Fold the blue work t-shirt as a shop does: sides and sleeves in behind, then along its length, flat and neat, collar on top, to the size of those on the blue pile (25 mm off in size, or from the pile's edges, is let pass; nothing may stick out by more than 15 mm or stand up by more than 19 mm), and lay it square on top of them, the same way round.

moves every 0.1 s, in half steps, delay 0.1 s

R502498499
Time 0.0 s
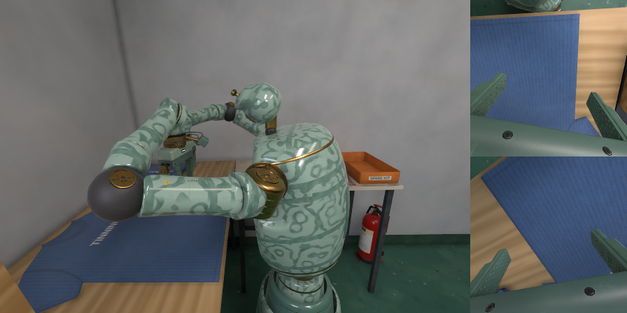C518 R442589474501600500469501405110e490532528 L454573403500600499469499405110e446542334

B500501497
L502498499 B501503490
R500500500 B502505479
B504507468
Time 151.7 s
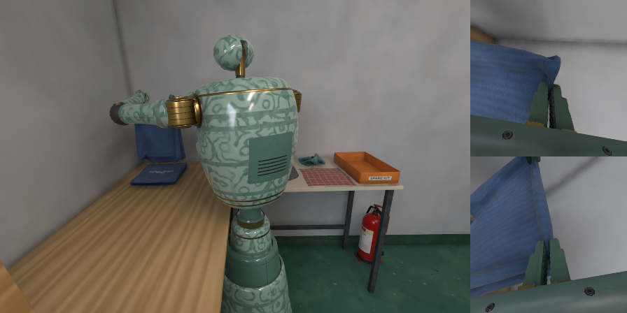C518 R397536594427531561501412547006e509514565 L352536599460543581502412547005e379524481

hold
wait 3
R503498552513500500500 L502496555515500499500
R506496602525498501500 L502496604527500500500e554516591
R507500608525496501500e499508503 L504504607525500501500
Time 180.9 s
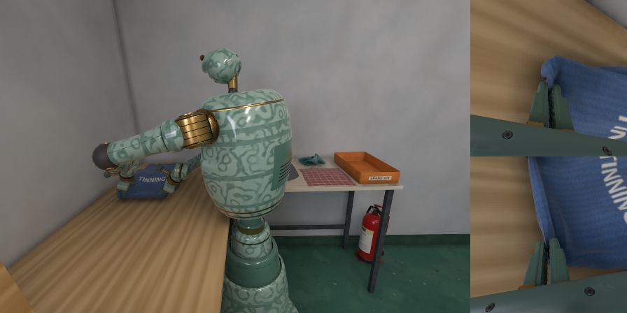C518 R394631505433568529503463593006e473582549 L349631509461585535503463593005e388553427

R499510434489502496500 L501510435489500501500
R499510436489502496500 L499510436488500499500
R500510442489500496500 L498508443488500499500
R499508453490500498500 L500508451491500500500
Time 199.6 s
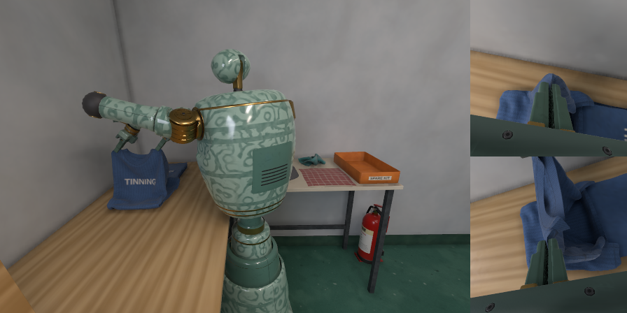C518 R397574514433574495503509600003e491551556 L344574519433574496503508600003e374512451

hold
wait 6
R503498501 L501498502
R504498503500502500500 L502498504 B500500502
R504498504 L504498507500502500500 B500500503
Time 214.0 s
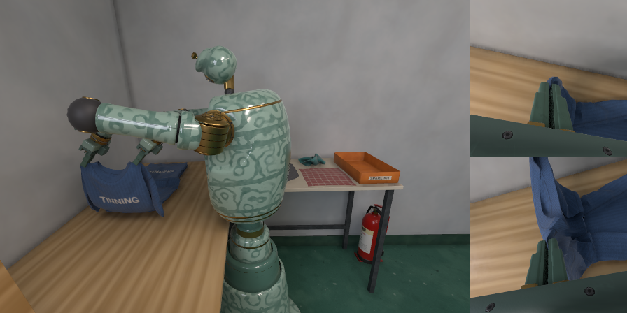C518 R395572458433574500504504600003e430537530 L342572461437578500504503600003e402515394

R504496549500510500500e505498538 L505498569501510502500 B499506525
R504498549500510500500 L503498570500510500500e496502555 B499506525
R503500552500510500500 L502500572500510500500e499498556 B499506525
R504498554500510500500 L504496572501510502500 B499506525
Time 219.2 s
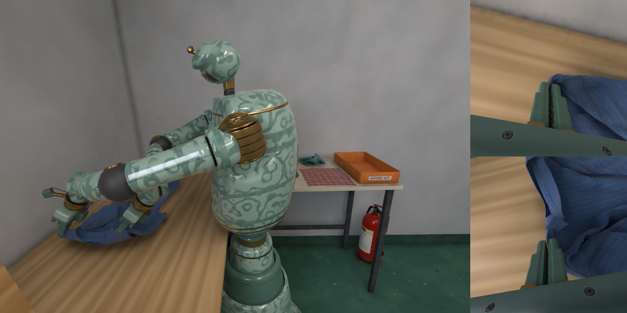C518 R393619411433574502504501600003e415559480 L341619414444583501503501600003e427553370

R498564447493498499500 L500564446494500496500
R498556452494498501500 L501556453
R499544458 L502544459497500499500
R500532469 L501530470497500499500
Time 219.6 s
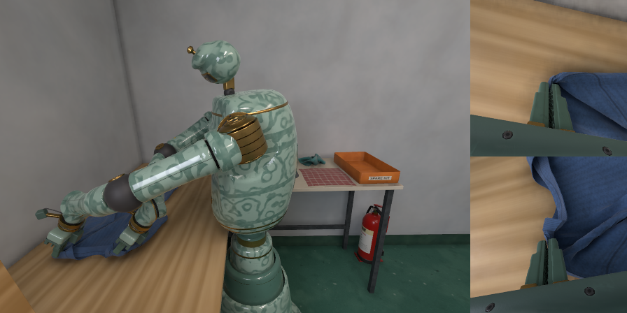C518 R393632400433574499503504600003e422566470 L341632403445584498503504600003e429559369

R499520480497500499500 L501520479
R500510491
R501502497 L500502496
hold
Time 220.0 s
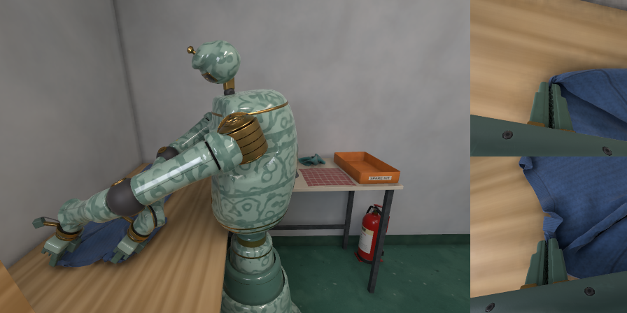C518 R393636397433574498503505600003e426568465 L341636400445584497503505600003e430562369

hold
hold
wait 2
R501500479495500498500 L501498479496500500500
R500498460487500497500 L500498460493500499500
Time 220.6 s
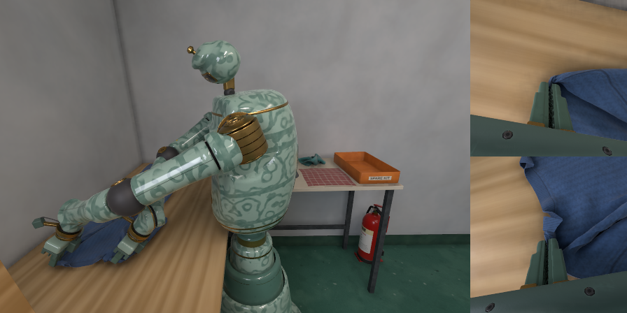C518 R393636396433574498503506600003e426568465 L341636400445584497503505600003e430562369

R499498449486500498500 L500498446491500500500
R499498449486498498500 L501498448492500502500
R499498449486498498500 L500498451492500502500
R499498453486498498500e528518480 L499498453493500499500
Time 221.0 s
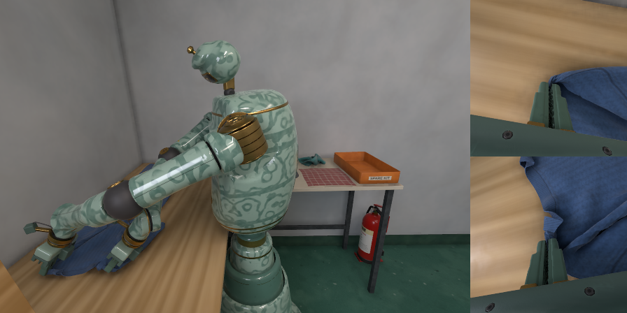C518 R393636386435575490503515599003e429568460 L340636389445583492503511599003e431561364

R501498470490500498500e522524491 L500500469
hold
hold
L501498502498498501500
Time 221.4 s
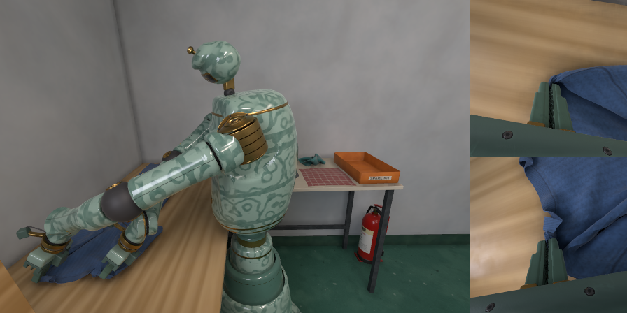C518 R393635381435575487503520598003e433571457 L340636384445583490503514599003e432561362

R500500500
L500498500500500500500
hold
hold
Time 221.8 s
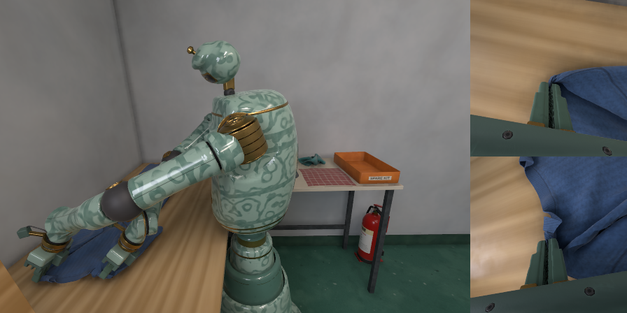C518 R392635381435575486503521598003e433571457 L340636384445583490503514599003e431561362

R501498493486498498511 L502500495496500500511
R501498488472498498531 L501502488491500500531
R498496483467498496500 L499500480491500500500
R500492478467498496507 L501494475491500500506
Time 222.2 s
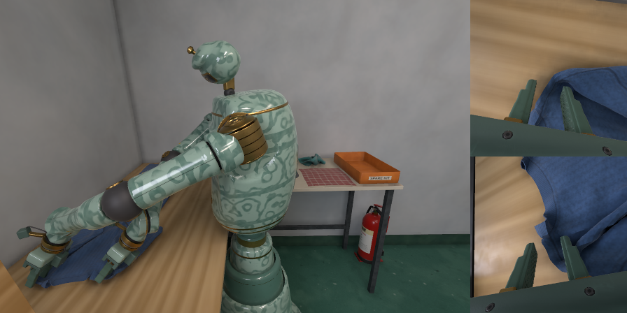C518 R393635379436573477503532595034e431571460 L340636382445583487503517598034e431561362

R500476473467498496500 L501480466
R499466476471496494500 L501466466
R499462489484496495500 L502462477
R503464505 L505466488503500501500
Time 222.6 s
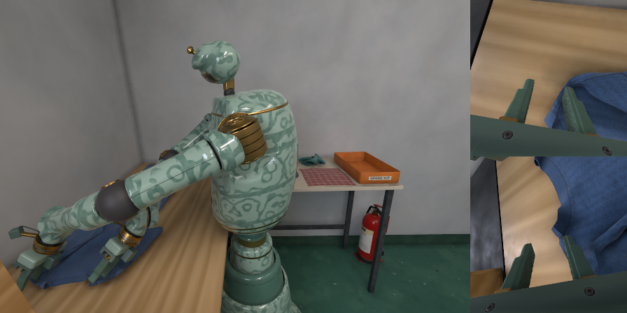C518 R392630374440569460503552586041e428572465 L340631376445582484503521598040e432558358

R503454521503498496500 L506456495504500500500
R503440532506498495504 L510442493506500499504
R503434547508496494500e460466545 L513436489509500500500
R502436559511496495500 L517444489511500499500
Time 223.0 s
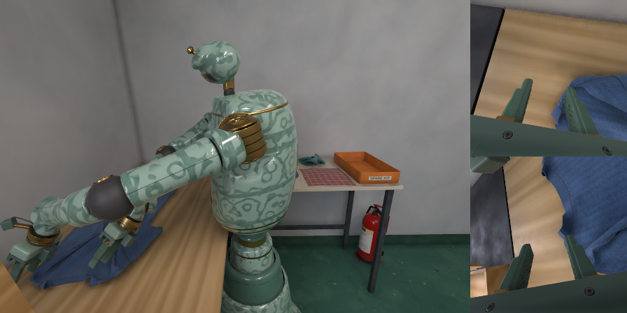C518 R393620379442572461503550587045e422569471 L341621374445583487503517598044e433552351

R503446570508496494500 L518456491507500496500
R502458577508498494500 L518468491504500496500
R502466586508498494500 L519478493504500494500
R503468592506498495500 L521480492504500494500
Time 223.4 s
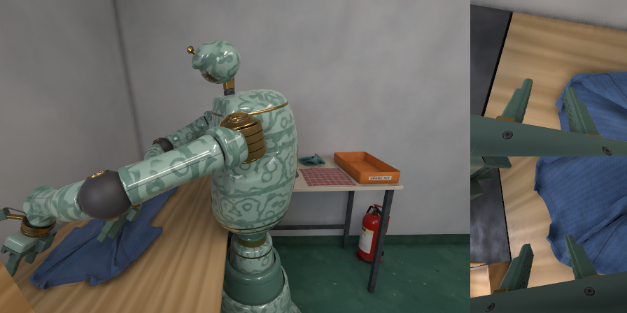C518 R393609394446576463503545589045e415563484 L345613372447584491503512599044e436547343

R504472598506498495500 L521482494504498494500
R504474603506498495500 L521484494504498494500
R504476607508498494500 L521486494504500494500
R503480610508498494500 L521488494504500494500
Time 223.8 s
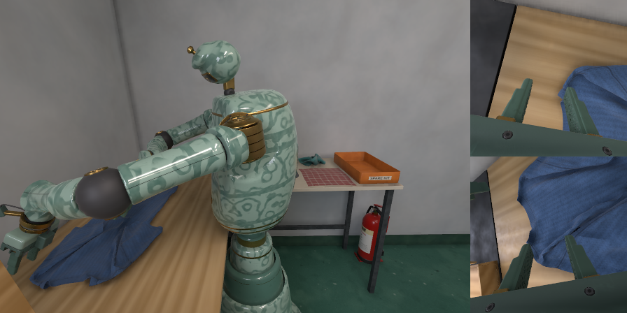C518 R394603414450579465503542591045e411559503 L349610370451587493503510599044e438544339

R504484612506498495500 L521488494504500494500
R505486614506498495500 L522490496
R505488614508500494500 L522490496503500496500
R503490610507500492500 L522490496504498494500
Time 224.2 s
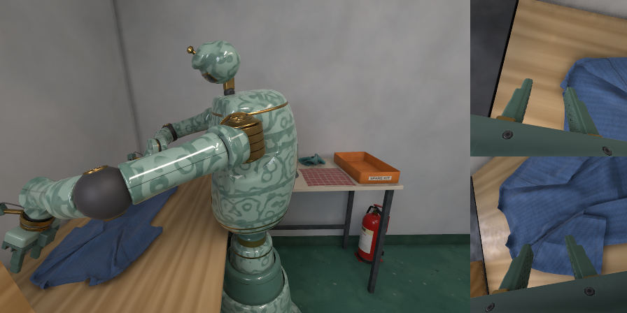C518 R395600437453582467502538592045e413554525 L354608369454589495503508600044e440542335

R502496608507498492500 L522490496504498494500
R504498607508498494500 L522490496504500494500
R508500606508498494500 L525492497
R508500603510498493500 L524492495503500496500
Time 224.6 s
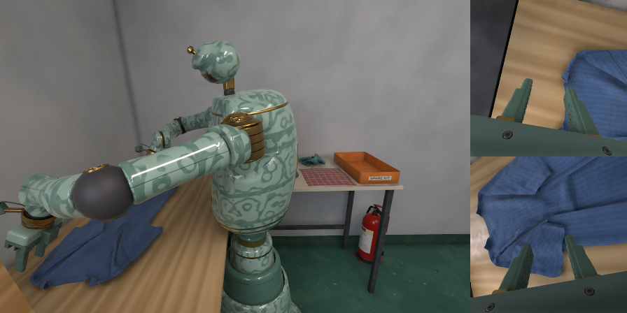C518 R395598460457586471503533594045e422549545 L358606368458591497503505600044e442540332

R508500603511498490500 L522492496
R508500603511500490500 L522490496503500496500
R512500601509500491500 L523492497
R512500601510498493500 L525492497501500497500
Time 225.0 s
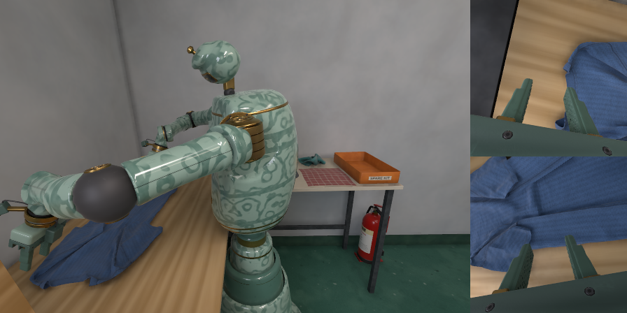C518 R397599481463590477504527596045e435544562 L363604367460592498503504600044e445539329

R515502602512498492500 L525492497501500497500
R517502601512500492500 L522492496503500496500
R517502601509500491500 L522494496503500496500
R518502600509498491500 L523494497503500496500
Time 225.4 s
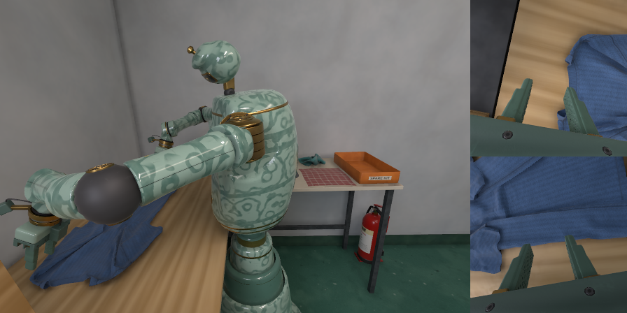C518 R400599502468593483504519598045e451539573 L368603366461592499503502600044e448538326

R519504602510498493500 L525494497
R521504601512498492500 L526494498501500497500
R521504601511500490500 L525494497502500495500
R520504599509500491500 L523496497
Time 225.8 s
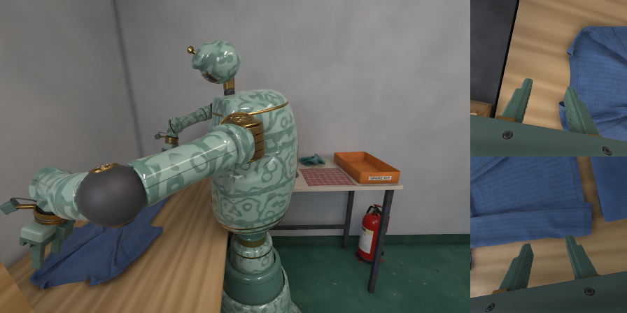C518 R404600523474596489503512599045e468534579 L373602365463593500503501600044e451537323

R517506590508498494500 L520496499501500497500
R517506574508498494500e540492505 L520498499
R513504554e530500503 L513498500501500497500
R508502534505500497500 L508500498
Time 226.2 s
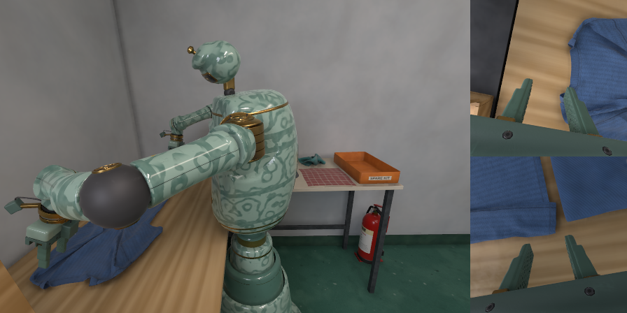C518 R407601541478597494503507600045e479530580 L377601365465594501503501600044e453536321

R504500518 L504498498
R501500506
hold
hold
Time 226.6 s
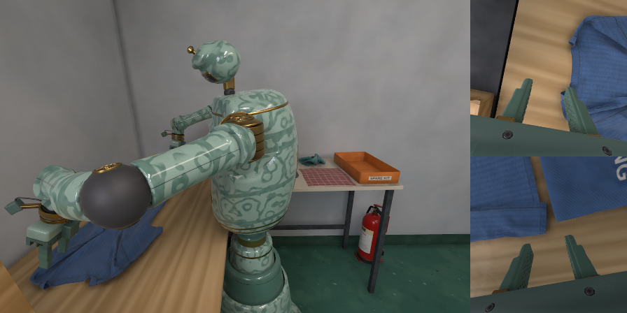C518 R408601544479598496503505600045e482530580 L377601365466594501503500600044e454536320

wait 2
R499500498500504500500
R497504499499510498500
R495508498498518496500
R492512497496524497497
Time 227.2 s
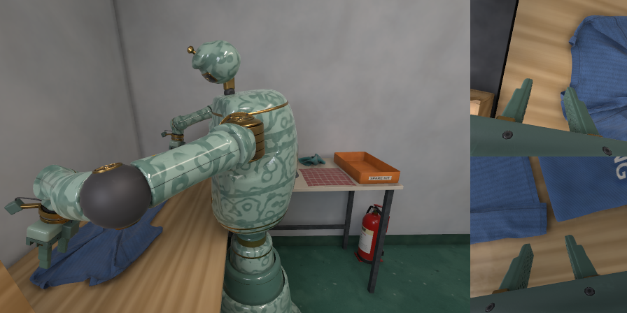C518 R408601544479598496506505600045e481530580 L377601365466594501503500600044e454536320

R489514496496532496500
R488518495497536495500
R486520494497538495500
R485522492497538495500
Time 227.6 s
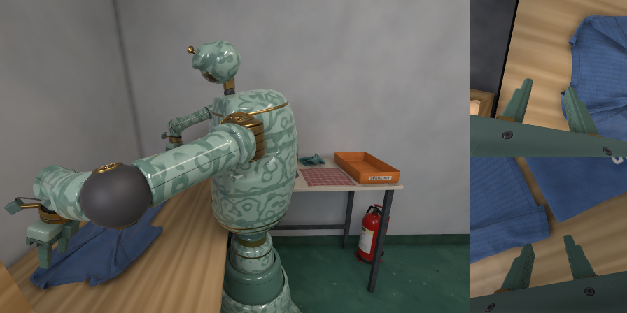C518 R406605543482598498528507596042e476532580 L377601365466594501503500600044e454536320

R487522491496540496500
R487522491496540496500
R487522491496540493500
R487524491496538493497
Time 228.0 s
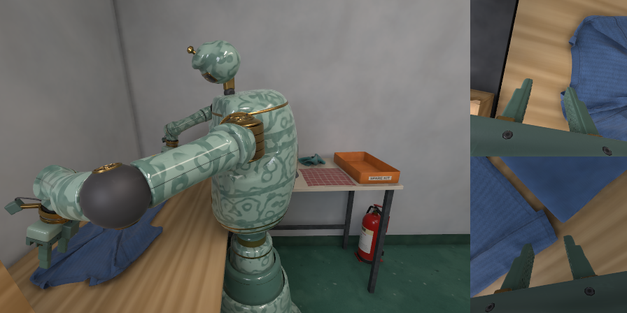C518 R402609541485599500554508584042e469534579 L377601365466594501503500600044e454536320

R487524491497538495497
R488526490496538496500
R488526488496540496500
R486526489497540495500
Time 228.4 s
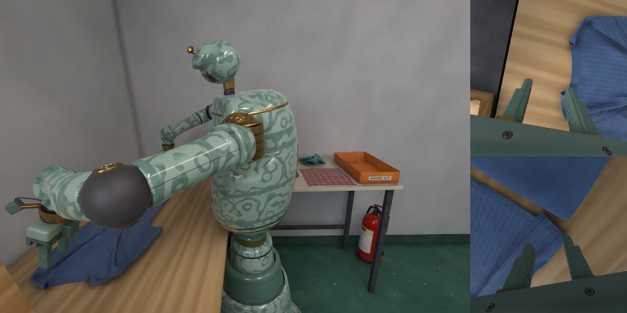C518 R400615539490600501575507565039e462537577 L377601365466594501503500600044e454536320

R486526489497538495500
R488526488496538496500
R488528488496540496500
R487528487497540495500
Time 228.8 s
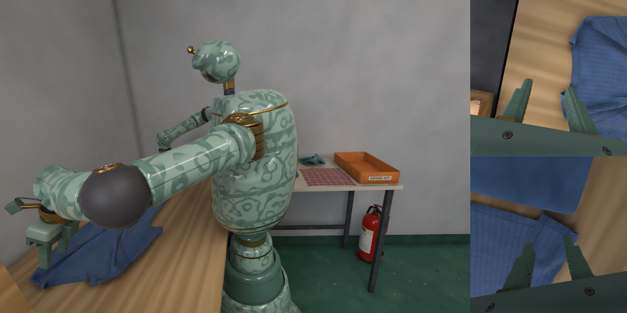C518 R397621537494600500591505541039e456540575 L377601365466594501503500600044e454536320

R486530485500538496500
R488530484500538496500
R489528487498534496500
R492524488499528498497
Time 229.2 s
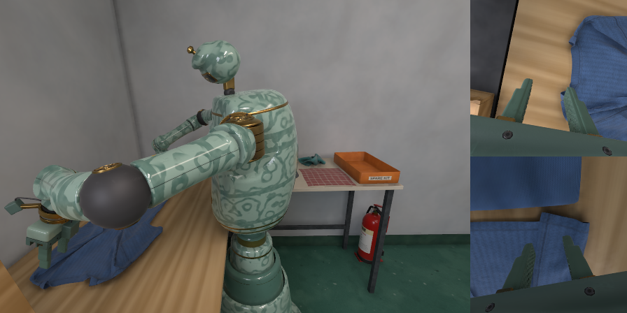C518 R394627534498600501599502514039e450544571 L377601365466594501503500600044e454536320

R494518492499520498500
R495510494499514498500e485500492
R498504496
hold
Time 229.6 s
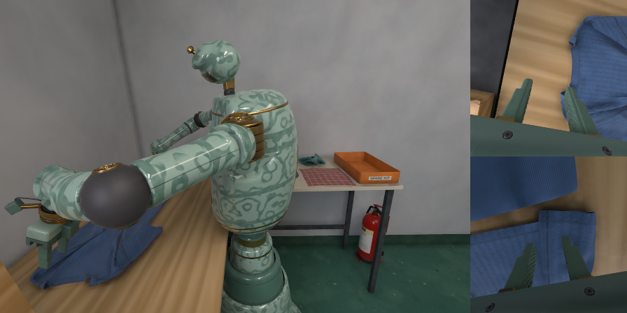C518 R392631532500600500600500497036e446545569 L377601365466594501503500600044e454536320

hold
hold
hold
hold
R498510505
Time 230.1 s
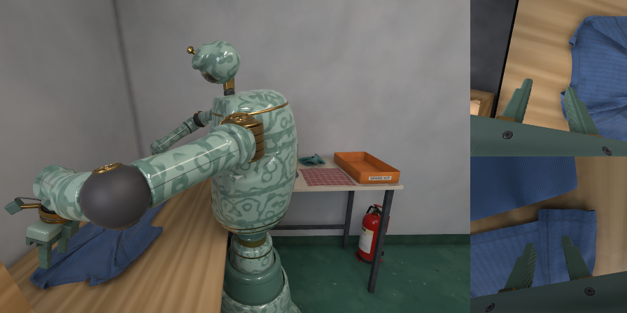C518 R392632532500600500600500497036e446545569 L377601365466594501503500600044e454536320

R495522509
R495528509
R495526509
R499516507
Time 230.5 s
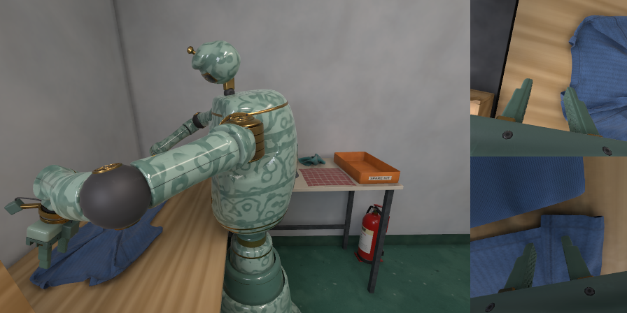C518 R391636533500600500600500497036e445547568 L377601365466594501503500600044e454536320

hold
hold
hold
R500500500500500500495
hold
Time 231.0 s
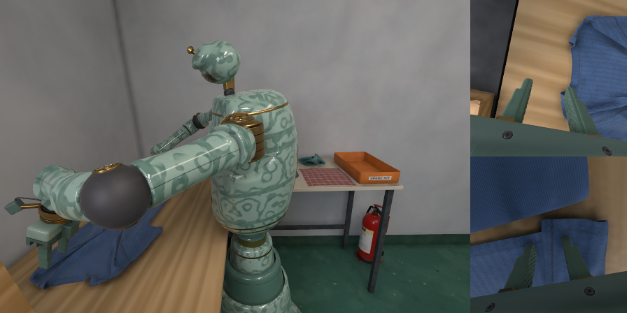C518 R391637534500600500600500497036e445547568 L377601365466594501503500600044e454536320

hold
R500498500500500500494
hold
hold
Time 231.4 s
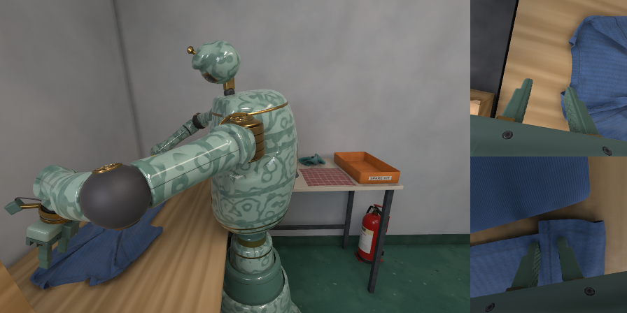C518 R391638534500600500600500497025e445547568 L377601365466594501503500600044e454536320

R500500500501500502494
hold
R500500500
hold
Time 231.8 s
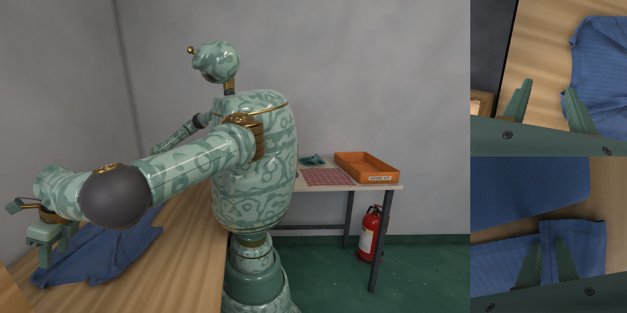C518 R391638534500600500600500497019e445547568 L377601365466594501503500600044e454536320

R500498500500500500492
hold
hold
hold
R500500500500500500495
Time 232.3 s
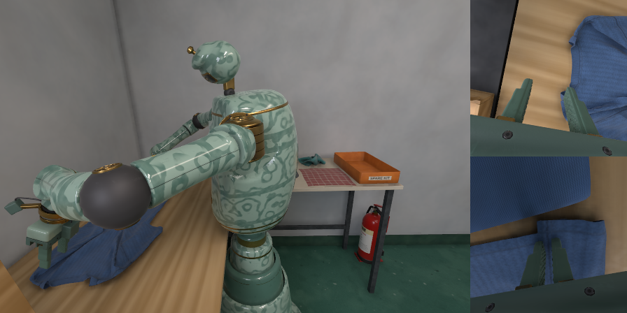C518 R391637534500600500600500497011e445547568 L377601365466594501503500600044e454536320

R500500500500500500490
hold
hold
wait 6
R508490498
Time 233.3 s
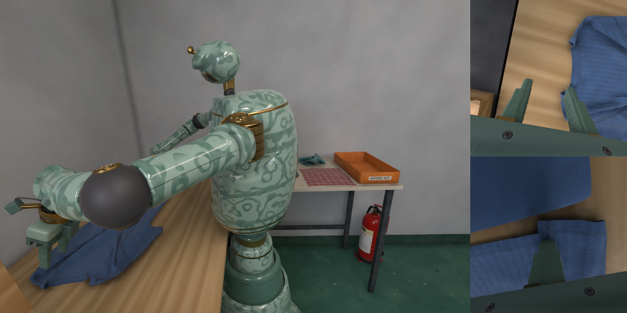C518 R391638534500600500600500497000e445547568 L377601365466594501503500600044e454536320

R519484497
R527488496
R529498495
R521510497
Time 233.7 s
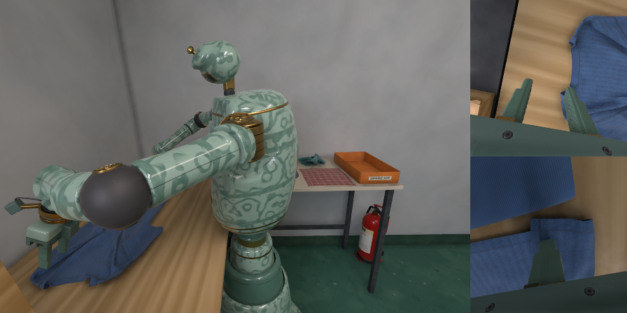C518 R395636533500600500600500497000e447546570 L377601365466594501503500600044e454536320

R509516500
hold
R500504500
hold
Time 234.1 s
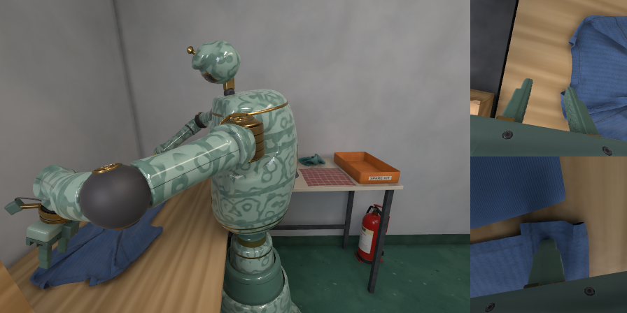C518 R396638533500600500600500497000e448547570 L377601365466594501503500600044e454536320

hold
R494498501
R485498501
R482498500
R482500500
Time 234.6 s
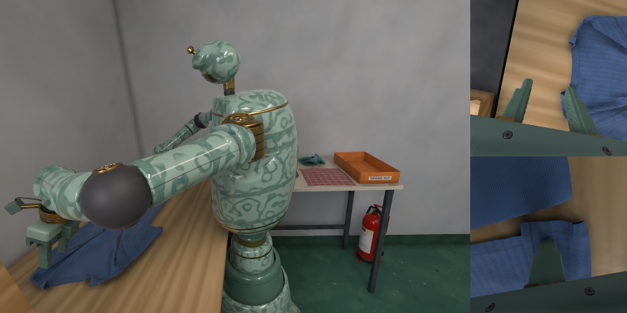C518 R394638533500600500600500497000e447547569 L377601365466594501503500600044e454536320

R482500500
R482500500
hold
hold
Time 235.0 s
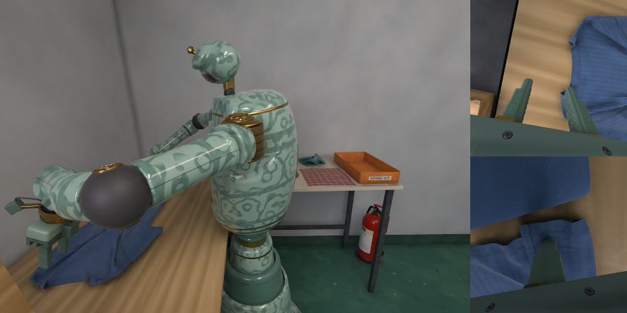C518 R391638533500600500600500497000e445548568 L377601365466594501503500600044e454536320

hold
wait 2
R512500501
R525498501
R531498500
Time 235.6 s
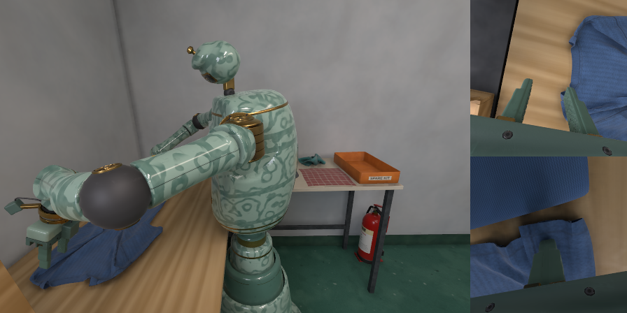C518 R392638533500600500600500497000e445548568 L377601365466594501503500600044e454536320

R529498499500500500510
R517488503502500499508
R503476510504500498514
R488474521509500500500
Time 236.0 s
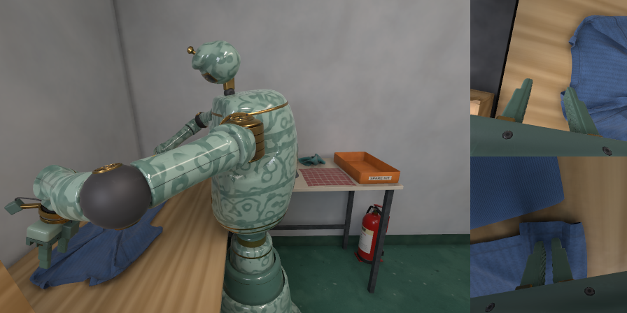C518 R397636534500600501600500497006e448546570 L377601365466594501503500600044e454536320

R483482529511500499518
R480494532511500499500
R483502529
R491504518504500500500
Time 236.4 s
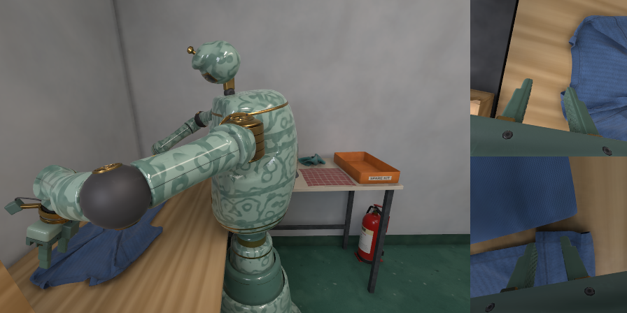C518 R393634540501600508600500497032e448545570 L377601365466594501503500600044e454536320

R496502506
hold
hold
R501508502
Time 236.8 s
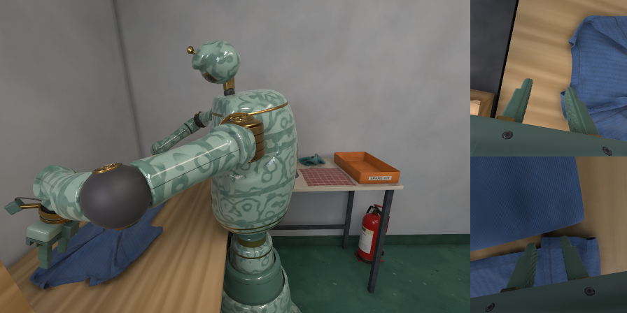C518 R392634541501600509600500497032e447546570 L377601365466594501503500600044e454536320

R500516504
R499520507
R498518505
R500510504
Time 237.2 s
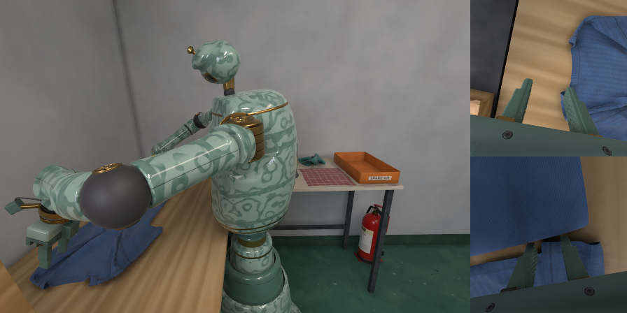C518 R392637542501600509600500497032e446547569 L377601365466594501503500600044e454536320

hold
hold
R500502500500500500494
R498502501500500500490
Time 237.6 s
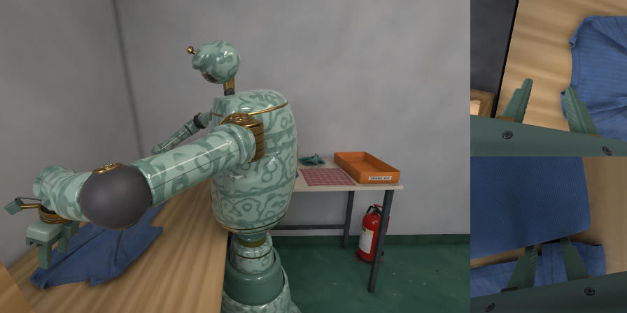C518 R392638542501600509600500497032e446547569 L377601365466594501503500600044e454536320

hold
R498500501
R498500501500500500494
hold
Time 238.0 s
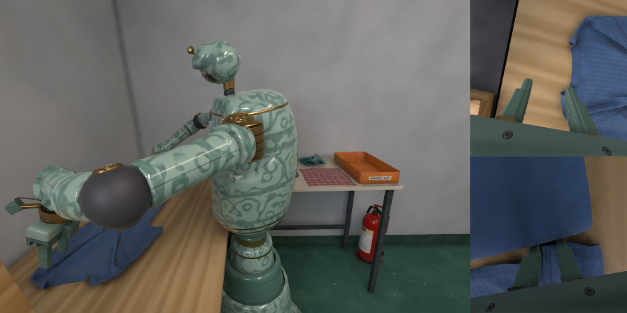C518 R391638542501600509600499497016e446548569 L377601365466594501503500600044e454536320

hold
R499502498499500503495
hold
R500500500500500500500
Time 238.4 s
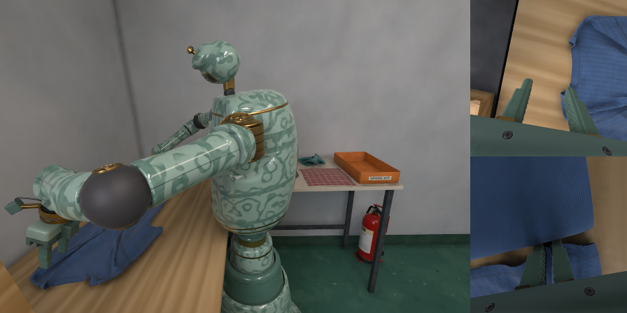C518 R391638542500600509600500497012e446548569 L377601365466594501503500600044e454536320

hold
R498500501500500500494
R498500501500500500494
hold
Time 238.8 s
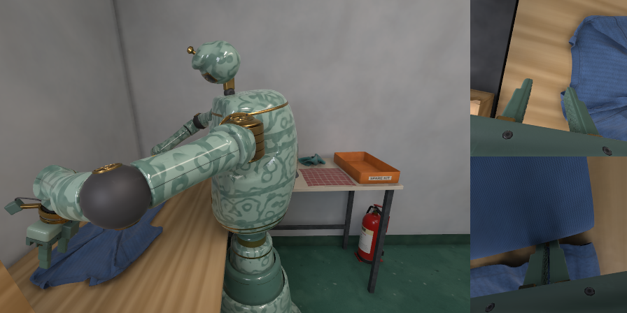C518 R391638542500600509600500497005e446548569 L377601365466594501503500600044e454536320

hold
hold
R500500500500500500490
hold
hold
